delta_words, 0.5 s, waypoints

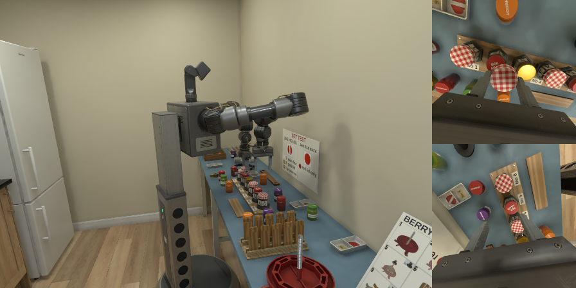R 243 470 1376, 0 100 0, -100 0 -5, 68. L 170 544 1622, -1 100 0, 20 0 -98, 55. Base. Camera 692, -1 22 97, 100 5 0

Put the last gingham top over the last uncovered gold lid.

R right 0 L right 18 down 32 near 60 ccw 1 close 6 B500500500
